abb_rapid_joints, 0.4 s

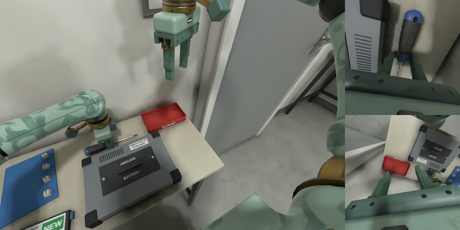R joints 134 43 -98 104 158 -121 70, 455 -194 327, 1 0 -100, -54 84 0, 60. L joints 88 12 -94 73 109 -100 3, 549 53 22, 1 6 -100, 100 0 1, 39. Torso joints 270. Base. Camera 166 -36 505, 61 -31 -73, -45 -89 0
T_ROB_R: MoveAbsJ [133.7,42.7,-98.4,104.1,158.3,-120.7,70.2], vmax, fine, tool0;
T_ROB_R: g_MoveTo 60.1;
T_ROB_L: MoveAbsJ [88.5,12.1,-93.9,73.1,109.5,-100.0,3.2], vmax, fine, tool0;
T_ROB_L: g_MoveTo 39.0;
Set_torso [269.9];
Set_base [0.0,0.0,0.0];

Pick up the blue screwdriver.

T_ROB_L: MoveAbsJ [87.7,12.1,-94.0,72.7,108.5,-99.4,2.7], vmax, fine, tool0;
